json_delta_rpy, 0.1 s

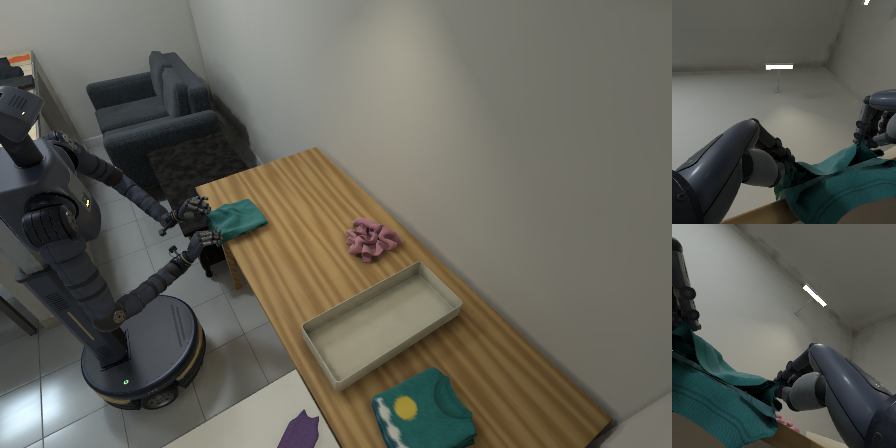R 491 -93 841, 99 8 -14, 14 1 99, 0, tips 15 40 124, 22 52 126, 2 47 125, -12 47 122, -27 49 110. L 479 69 841, 81 -58 -11, -14 -1 -99, 0, tips 13 -43 123, 22 -50 125, 3 -50 127, -12 -47 122, -28 -85 110. Base. Camera 440 -1228 1896, 33 64 -69, 89 -46 0

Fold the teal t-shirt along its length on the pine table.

{"right": {"position": {"x": 2.5, "y": 0.4, "z": 6.5}, "rotation": {"roll": -0.4, "pitch": 2.2, "yaw": 0.0}}, "left": {"position": {"x": 0.3, "y": -0.1, "z": 6.5}, "rotation": {"roll": -0.2, "pitch": 2.1, "yaw": 0.0}}}
